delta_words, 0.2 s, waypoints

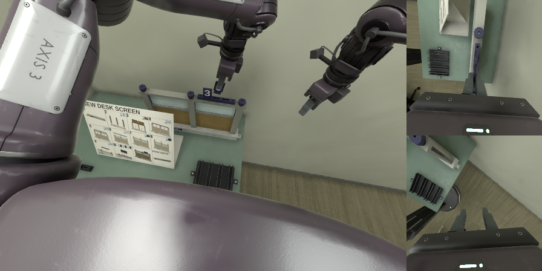R 350 414 325, 0 100 0, 87 0 50, 38. L 60 411 434, -15 99 2, 19 1 98, 5. Base. Camera 771, 0 88 48, 100 0 0

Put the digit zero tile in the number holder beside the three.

R left 2 away 1 L right 5 down 9 away 4 tipaway 0 close 5 B500500500
